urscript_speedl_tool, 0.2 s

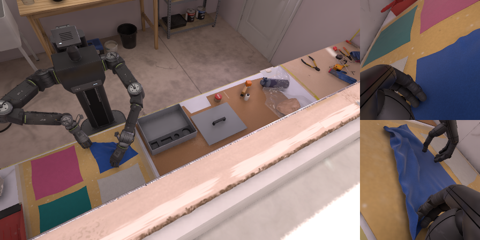R -494 1233 639, 3 100 2, 74 -1 -67, 30, tips 13 18 105, 17 60 105, 3 60 105, -10 61 102, -23 63 92. L -296 1233 522, -3 100 1, 57 1 82, 30, tips 13 -18 104, 18 -61 105, 3 -61 105, -11 -61 102, -24 -63 92. Base. Camera 1248, 6 83 56, 100 -7 0

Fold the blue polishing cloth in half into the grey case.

speedl(in_tool([0.000, 0.000, 0.000, 0.00, 0.00, 0.00]), a=5) # right
rq_move(160) # right
set_thumb([0.000, 0.000, 0.000]) # right
set_index([0.000, 0.000, 0.000]) # right
set_middle([0.000, 0.000, 0.000]) # right
set_ring([0.000, 0.000, 0.000]) # right
set_little([0.000, 0.000, 0.000]) # right
speedl(in_tool([-0.003, -0.002, -0.002, 0.01, -0.01, 0.04]), a=5) # left
rq_move(207) # left
set_thumb([0.010, -0.055, -0.013]) # left
set_index([-0.003, 0.033, -0.005]) # left
set_middle([0.001, 0.031, -0.012]) # left
set_ring([0.000, 0.013, 0.000]) # left
set_little([0.002, 0.013, 0.000]) # left
set_base([0.000, 0.000, 0.00])
